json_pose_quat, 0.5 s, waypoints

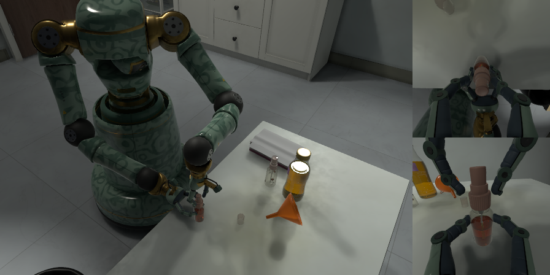R 490 182 42, 64 76 -13, 77 -64 0, 22, tips 0 -16 95, 0 17 96. L 493 186 84, 0 0 -100, 66 -75 0, 27, tips 0 18 97, 0 -20 97. Camera 1008 124 730, -76 12 -64, 16 99 0
{"right": {"position": [0.490, 0.182, 0.042], "rotation": [0.279, -0.682, -0.318, -0.597], "gripper": 0.022, "thumb": [0.000, -0.016, 0.095], "index": [0.000, 0.017, 0.096]}, "left": {"position": [0.493, 0.186, 0.084], "rotation": [0.001, -0.936, -0.352, -0.001], "gripper": 0.027, "thumb": [0.000, 0.018, 0.097], "index": [0.000, -0.020, 0.097]}}

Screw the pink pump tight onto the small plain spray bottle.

{"right": {"position": [0.490, 0.182, 0.041], "rotation": [0.279, -0.682, -0.319, -0.596], "gripper": 0.008, "thumb": [0.000, 0.011, 0.079], "index": [0.000, -0.021, 0.067]}, "left": {"position": [0.493, 0.187, 0.083], "gripper": 0.013, "thumb": [0.000, 0.012, 0.095], "index": [0.000, -0.010, 0.096]}}
